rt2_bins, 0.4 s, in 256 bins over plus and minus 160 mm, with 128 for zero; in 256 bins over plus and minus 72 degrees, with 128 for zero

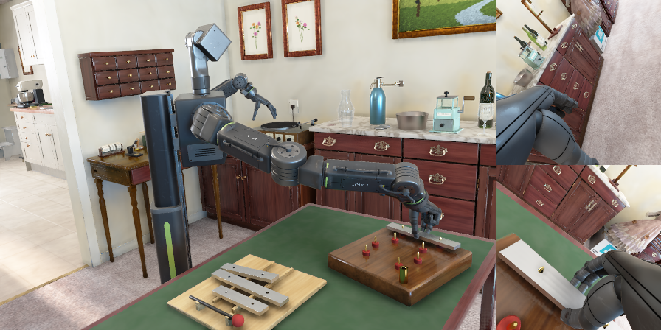R 619 -475 68, 1 0 -100, 85 53 1, 27, tips 12 18 104, 20 58 105, 5 57 105, -8 36 47, -18 35 43. L 321 453 282, 0 0 -100, -100 0 0, 81, tips 13 10 103, 18 -89 104, 3 -90 105, -11 -90 102, -24 -88 86. Base. Camera 87 -1487 568, 7 96 -25, 99 -9 -7

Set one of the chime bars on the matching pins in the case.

0 128 128 127 128 128 128 219 128 125 129 128 129 128 129 131 129 128 128 128 128 128 128 128 128 128 128 128 128 0 128 128 128 128 128 128 128 128 128 128 128 128 128 128 128 128 128 128
